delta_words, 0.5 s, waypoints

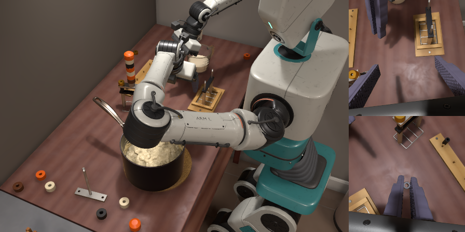R -10 832 1099, -40 89 -19, -44 0 90, 12. L 19 769 956, 12 85 51, 94 6 -32, 110. Base. Camera 941, 0 69 72, 100 0 0

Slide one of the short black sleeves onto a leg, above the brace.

R right 88 up 40 near 61 tipaway 0 close 12 L left 64 up 27 near 61 tipaway 2 ccw 42 tipright 2 B500500500
